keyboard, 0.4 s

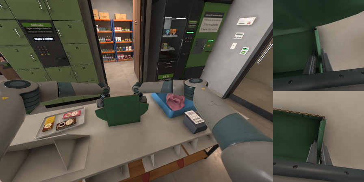R 13 600 547, 0 100 0, 98 0 18, 9. L -220 582 504, 0 100 0, -98 0 -18, 16. Base. Camera 619, 0 56 83, 100 0 0

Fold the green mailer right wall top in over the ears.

R> x9 L> a2 f1 x16
